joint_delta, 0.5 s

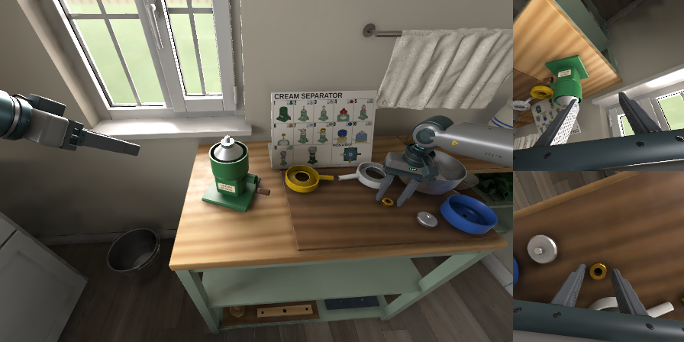R joints 97 71 -109 99 -90 77 -123, 546 -511 38, 0 1 -100, 50 87 1, 53. L joints 121 70 -102 132 84 -58 37, 568 253 306, 60 -37 -71, 52 85 0, 80. Torso joints 697. Base. Camera 138 -11 579, 74 -9 -67, -12 -99 0

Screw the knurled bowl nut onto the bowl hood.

R489498496498495486501460 B500500500
